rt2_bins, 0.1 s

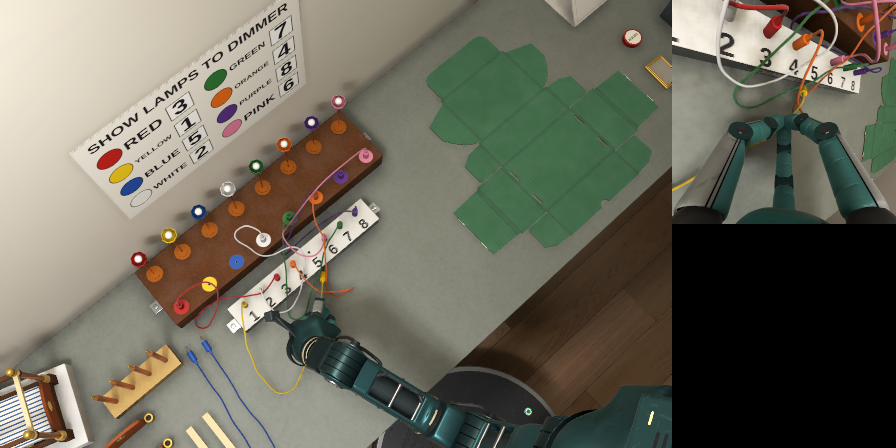R 489 -123 827, 19 -61 -77, -72 -62 32, 0, tips 0 -8 154, 7 4 153, -8 5 154. Base. Camera 352 89 2211, 13 -27 -96, -91 -41 0

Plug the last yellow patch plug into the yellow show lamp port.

0 128 128 128 128 128 128 255 128 129 128 127 127 128 129 128 128 128 128 128
